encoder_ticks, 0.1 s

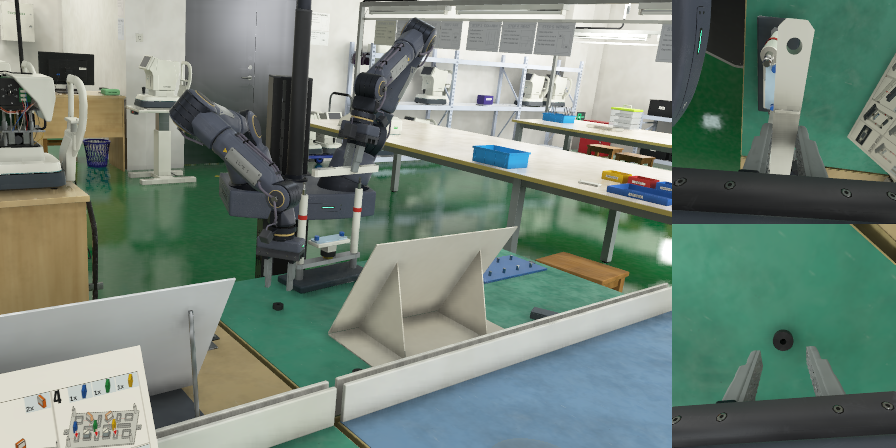R joints 23 67 36 88 -73 57 -98, 519 -159 820, 0 0 -100, -53 -85 0, 46. L joints 2 11 35 122 -22 51 -21, 333 68 1083, 9 -19 -98, 92 40 0, 23. Torso joints 583. Base. Camera 1974 -493 1389, -92 30 -26, 29 95 7
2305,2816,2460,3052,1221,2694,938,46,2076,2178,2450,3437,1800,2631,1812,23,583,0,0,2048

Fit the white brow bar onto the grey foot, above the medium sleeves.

2305,2817,2459,3051,1220,2693,938,46,2080,2198,2489,3443,1774,2625,1867,0,584,0,0,2048
